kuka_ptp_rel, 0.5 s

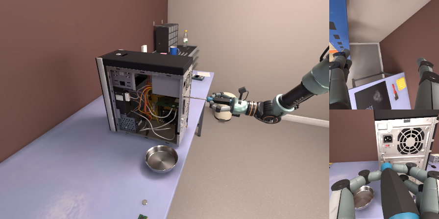R joints -58 66 63 -125 -73 -64, 289 -683 284, 100 1 2, 1 -100 0, 10, tips 0 -11 127, 12 21 129, -12 11 126. L joints 27 102 100 -108 88 -1, 454 637 679, 48 49 -73, 88 -20 44, 126, tips 0 75 145, 12 -74 147, -12 -74 147. Torso joints 937. Camera 250 -22 631, 29 -80 -52, -94 -34 1

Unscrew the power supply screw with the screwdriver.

R: PTP_REL {A1 1.18, A2 -0.66, A3 -0.84, A4 -1.35, A5 -0.33, A6 -16.27}
R: GRIP(0.0)
